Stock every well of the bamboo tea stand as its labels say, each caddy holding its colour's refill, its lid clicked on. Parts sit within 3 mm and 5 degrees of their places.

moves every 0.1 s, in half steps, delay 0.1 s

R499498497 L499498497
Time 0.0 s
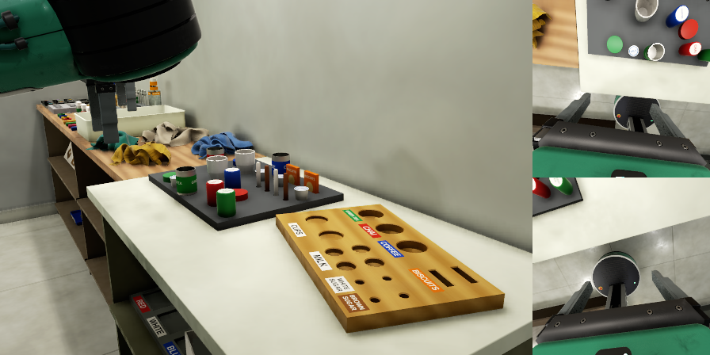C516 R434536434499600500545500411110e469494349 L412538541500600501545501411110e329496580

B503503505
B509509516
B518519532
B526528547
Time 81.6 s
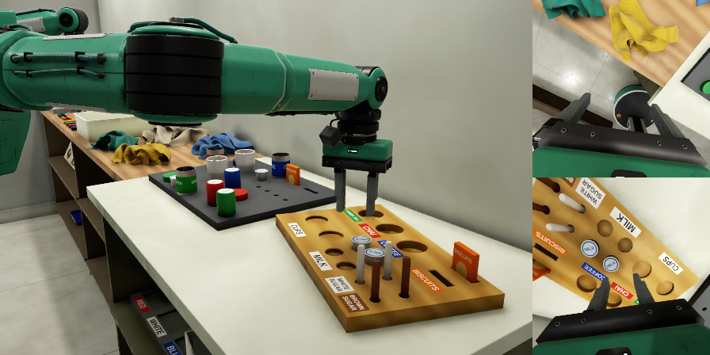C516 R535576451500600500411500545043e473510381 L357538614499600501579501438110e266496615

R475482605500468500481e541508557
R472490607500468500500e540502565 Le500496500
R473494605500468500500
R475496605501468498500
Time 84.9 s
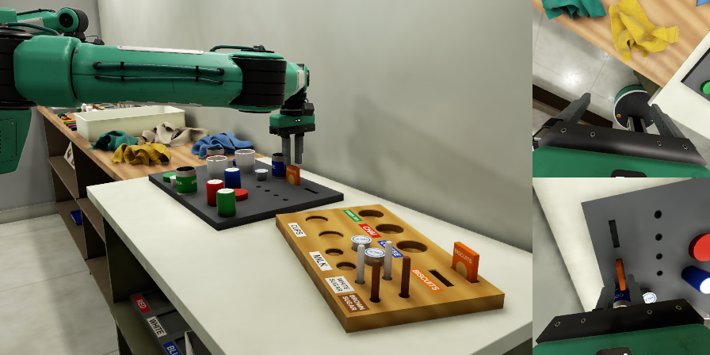C516 R514581548500600500415500448024e493518457 L357538614499600500579501438110e265495615

R499534497
hold
hold
R499498497500500500484
R499498497
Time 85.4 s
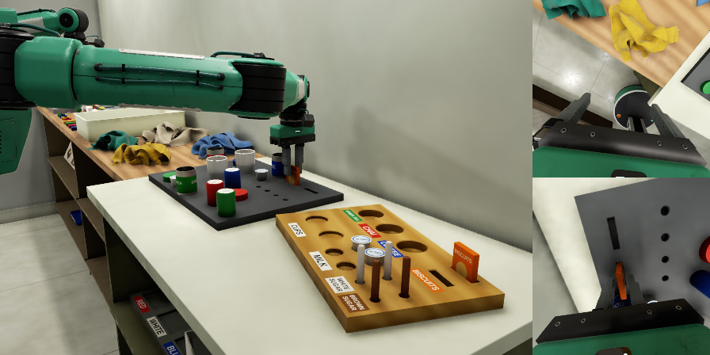C516 R514587548500600500415500448024e492521458 L357538614499600500579501438110e265495615

hold
hold
hold
hold
hold
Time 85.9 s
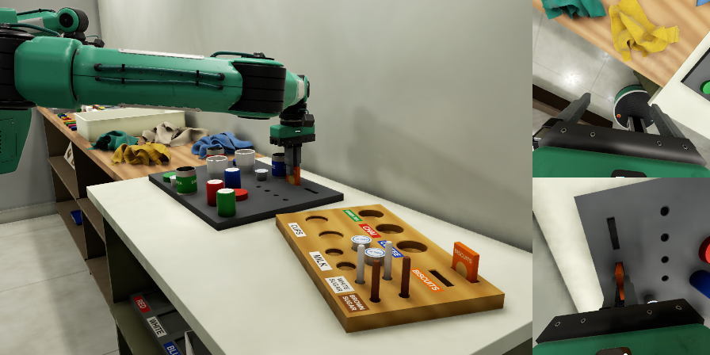C516 R514587548500600500415500448009e492521458 L357538614499600500579501438110e265495615

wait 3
R498484499
R499466497
R500444494
R502432486
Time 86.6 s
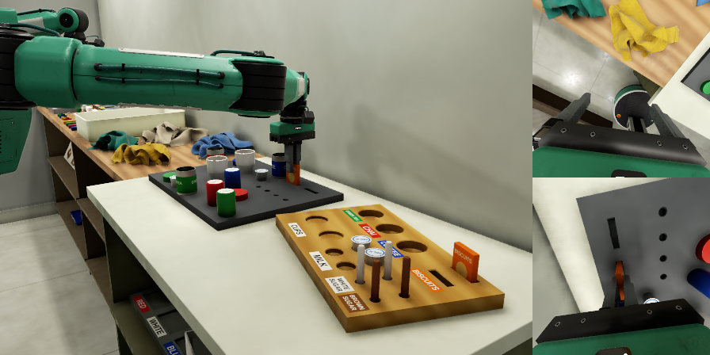C516 R514584548500600499415500448009e493519458 L357538614499600500579501438110e265495615

R513440458500504500500e505472464
R526456426500506500500e506476435
R533472403500506500500
R535482396500506500500
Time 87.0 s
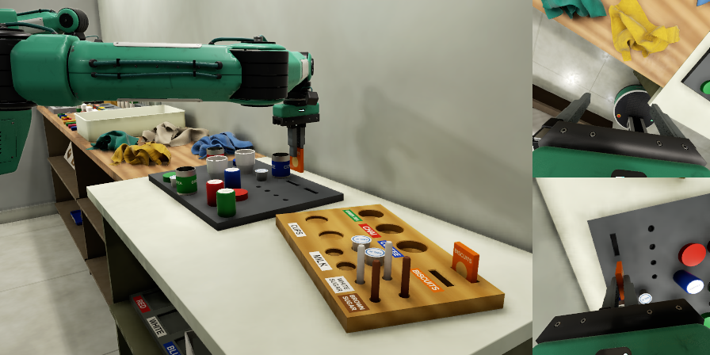C516 R517572540500600500414500450009e494514449 L357539614500600500579501438110e265495615

R538492394500508500500
R538496394500508500500
R536498394500508500500
R536498394500508500500
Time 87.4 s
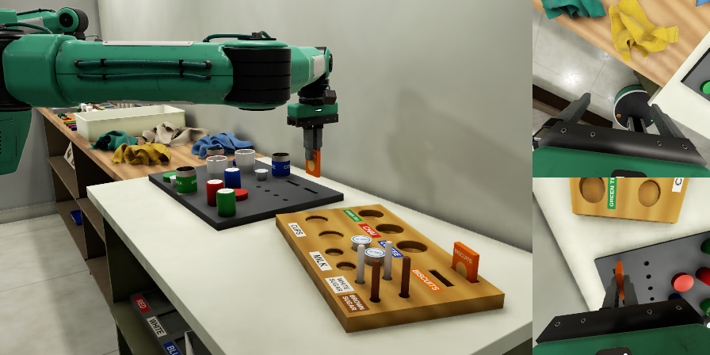C516 R525570518501600500411501454009e493513430 L357538614500600500579501438110e265495615

R536498392500508500500
R536498394500508500500
R536498394500506500500
R537498396500506500500
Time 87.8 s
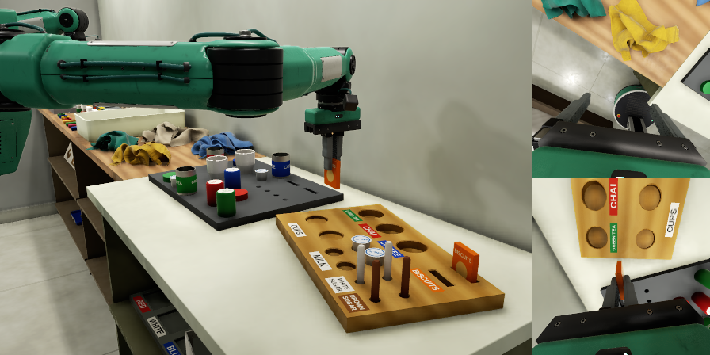C516 R533570495500600500408501460009e489513412 L357538614499600500579501438110e265495615

R538496394498508499500
R536498394498508499500
R536498394500508500500
R536498394500508500500
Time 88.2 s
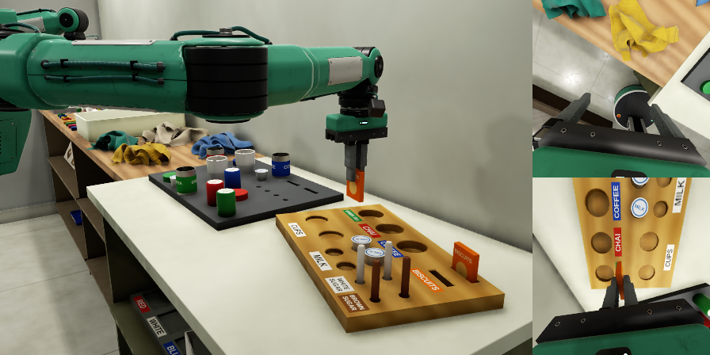C516 R542570473500600500407500464009e484512399 L357538614499600500579501438110e265495615

R536496394500508500500
R535496396500506500500
R535498396498506499500
R535500396498508499500
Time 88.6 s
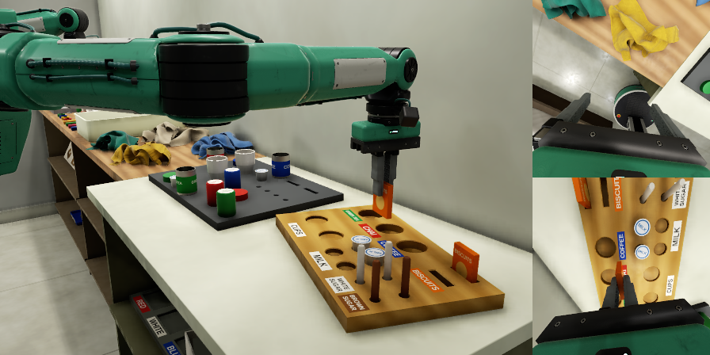C516 R550570450500600500405500470009e479511389 L357538614499600501579501438110e265495615

R536502394500508500500
R535506396500508500500
R533514401499508497500
R529522415499506497500
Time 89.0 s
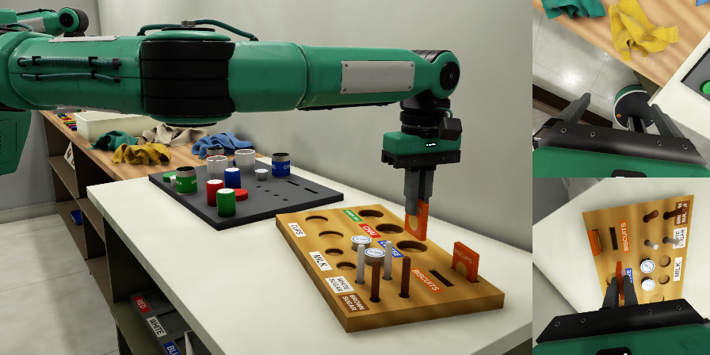C516 R558571428500600500403500475009e475510385 L357538614499600501579501438110e265495615

R519526441500504500500
R510524469
R501514490
hold
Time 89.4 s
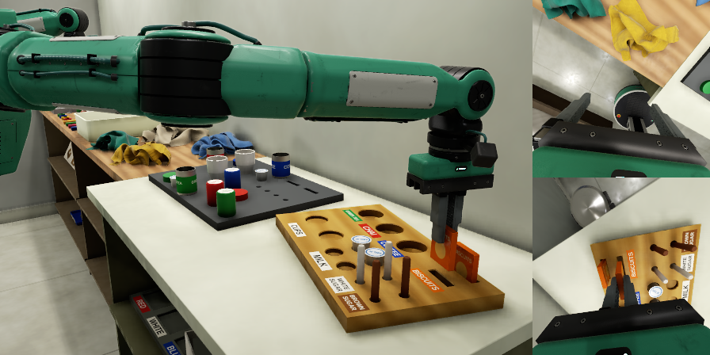C516 R563576414500600500402500478009e475511384 L357538614499600501579501438110e265496615

hold
hold
R498498499
hold
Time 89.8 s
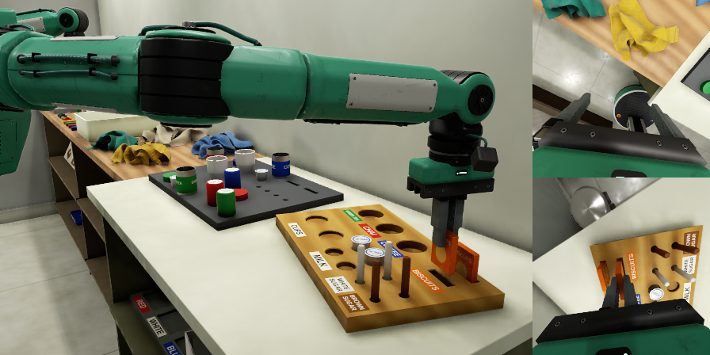C516 R563577414500600500402500478009e475511384 L357538614499600501579501438110e265496615

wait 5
R497496501
hold
R496496501
R496496501
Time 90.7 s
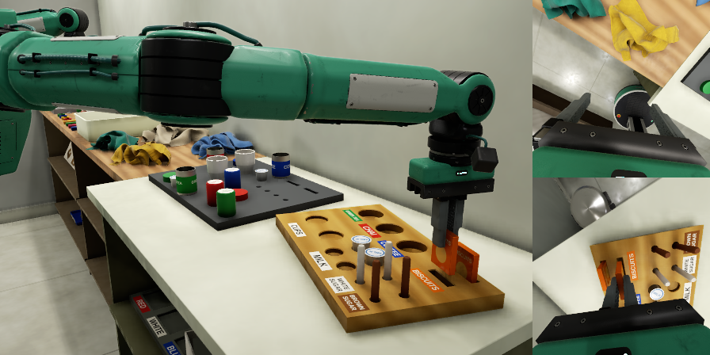C516 R563577414500600500402500478009e475511384 L357538614499600501579501438110e265496615

hold
R498498499
R496508499
R494518498
R494520498
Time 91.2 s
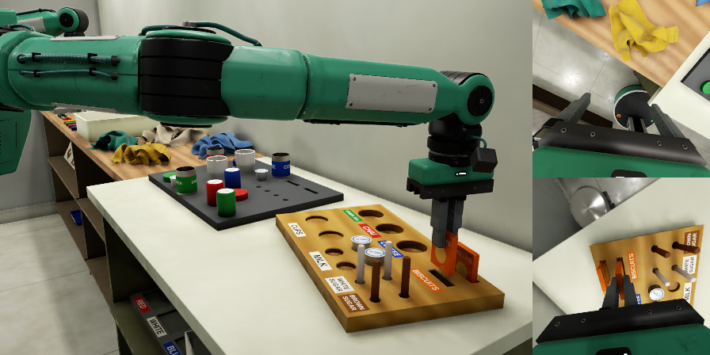C516 R563578414500600500402500478009e475511384 L357538614499600501579501438110e265496615

R496520499
R498522499
R498524499
R498516499
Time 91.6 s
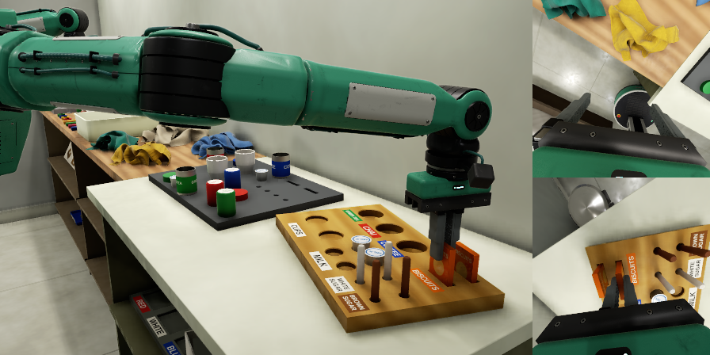C516 R563583414500600500402500478009e475511385 L357538614499600501579501438110e265496615

hold
R497498501
hold
hold
R498498499500500500509
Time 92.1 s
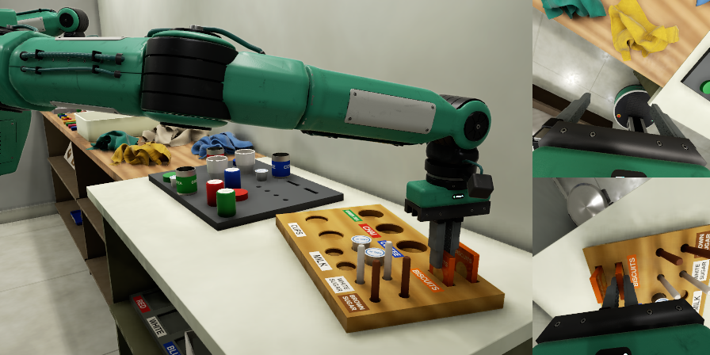C516 R563586414500600500402500478009e476512385 L357538614499600501579501438110e265496615

hold
hold
hold
R496494499
R496480499
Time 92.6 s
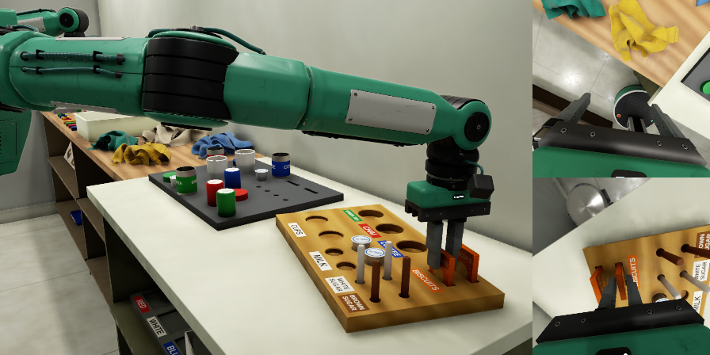C516 R563586414500600500402500478018e476512385 L357538614499600501579501438110e265496615

R497462501
R494436506501498498500
R488416517500496500500
R476414543500490500500
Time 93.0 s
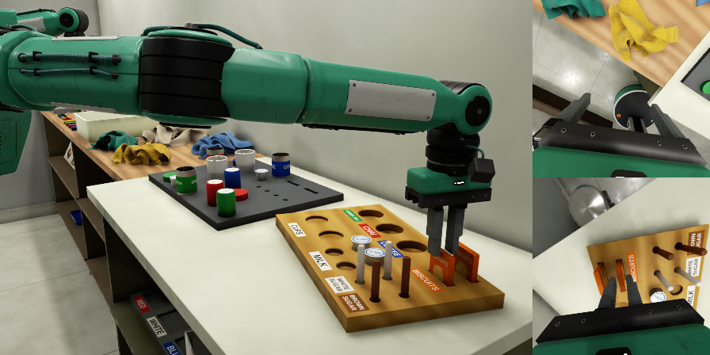C516 R562579415500600500403500478018e475511384 L357538614499600501579501438110e265496615

R464428568500484500500
R456450587500478500500
R451470596500476500530
R449484601500476500500
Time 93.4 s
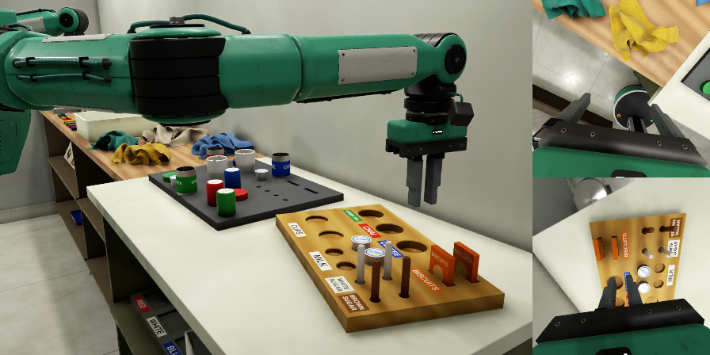C516 R556564428501600500405500467018e474510383 L357538614499600501579501438110e265496615

R449490601500476500500
R448496599500474500500
R448498599500474500500
R449498601500476500500
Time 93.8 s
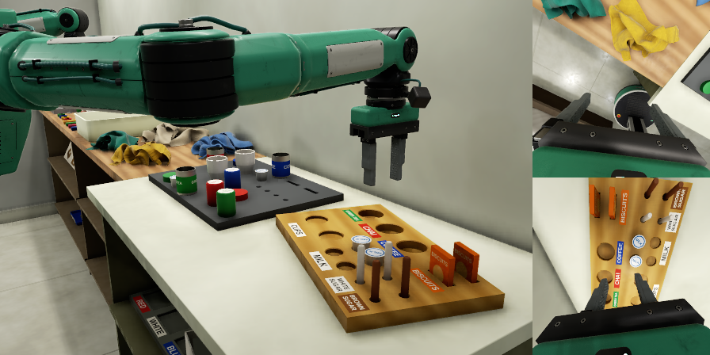C516 R546562449501600500413501451048e476510386 L357538614499600501579501438110e266495615

R449498601500476500500
R447498601501476503500
R447496601501474503500e530504551
R449496601500474500500e530502558
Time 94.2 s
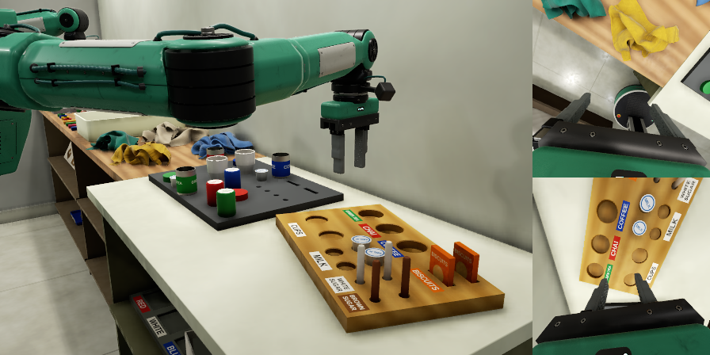C516 R535562471500600500423500436048e481512394 L357538614499600501579501438110e266495615

R450496599501476498500
R450498599500476500500
R450498599500476500500
R449498601500474500500
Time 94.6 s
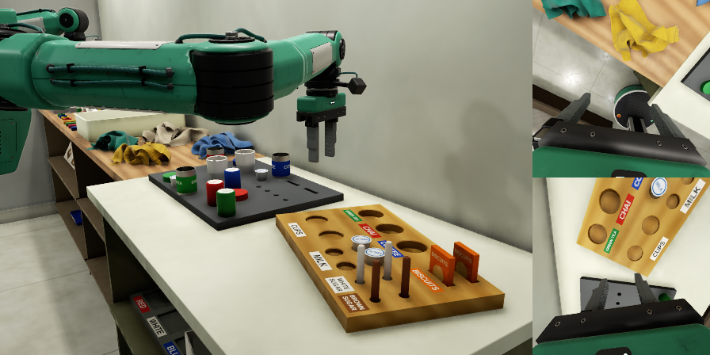C516 R525562492501600500437500423048e487513407 L357538614499600501579501438110e265495615

R449498601500474500500
R450498599502476501500e520504584
R450498599502476501500e516502587
R448498599500476500500e513504592
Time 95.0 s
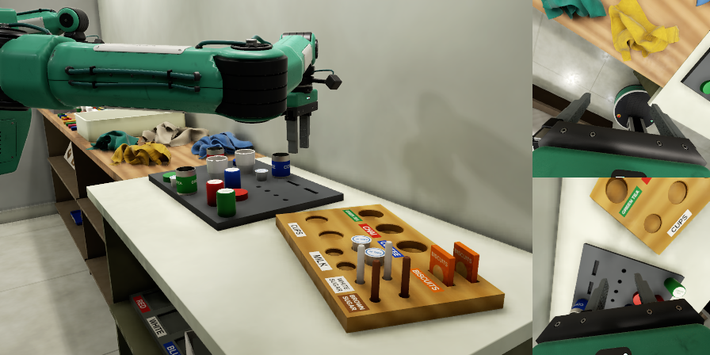C516 R514562514500600500452500412048e492515423 L357538614499600501579501438110e265495615

R448500599500476500500e509506597
R450506599500476500500
R450514597500474500500
R453528594502476501500
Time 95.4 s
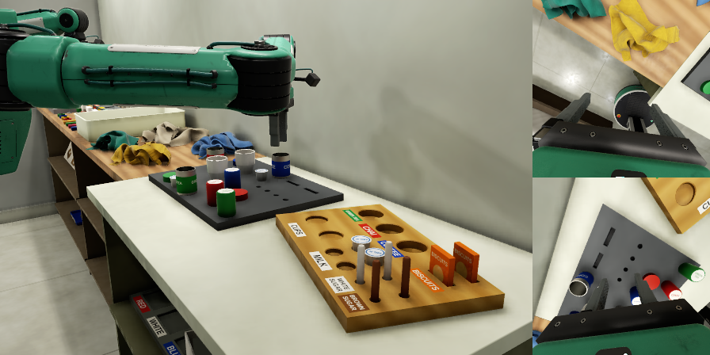C516 R503563535500600499469499405048e494516443 L357538614499600500579501438110e265496615

R458546585503478499500
R467566565501484498500
R475576545500488500500
R486562523
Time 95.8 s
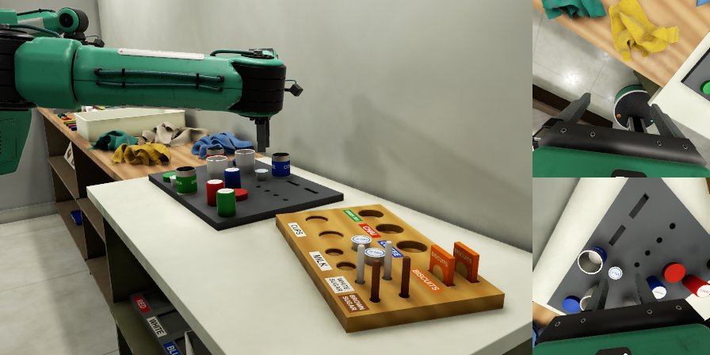C516 R495573553501600499484500401048e492520460 L357538614499600500579501438110e265495615

R495542509
R500520500
R499506497
hold
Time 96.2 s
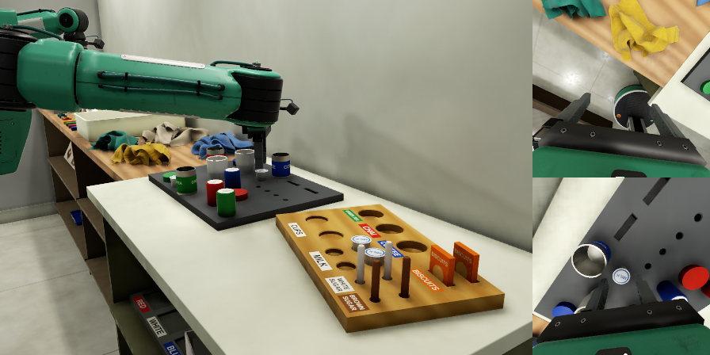C516 R493583557500600499487499401048e491525464 L357538614499600500579501438110e265495615

hold
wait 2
R499498496
hold
R501498496
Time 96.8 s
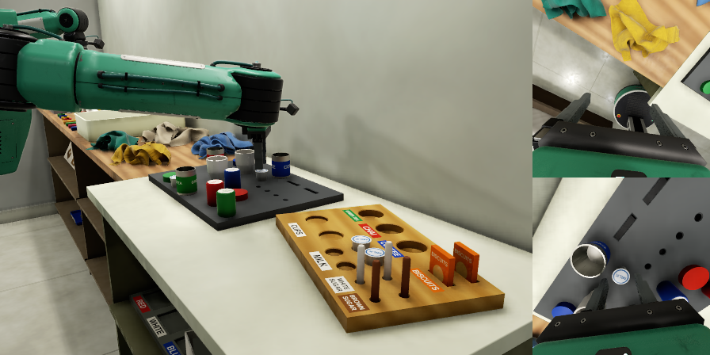C516 R493583557500600500487500401048e491525463 L357538614500600500579501438110e265495615

R501498498
hold
hold
R500506500
R499516502
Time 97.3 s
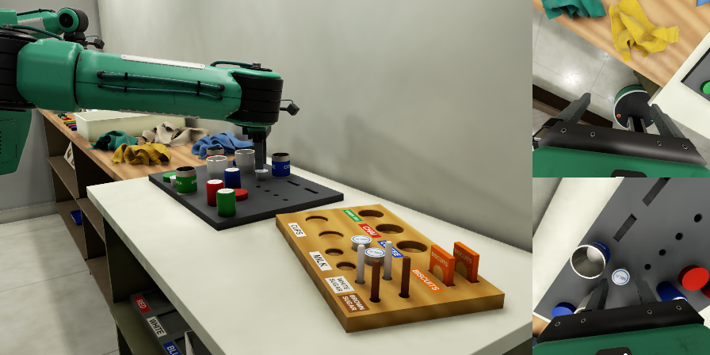C516 R493583557500600500487500401048e491525463 L357538614500600500579501438110e265495615

R500526500
R500526500
R501518498
R499506497
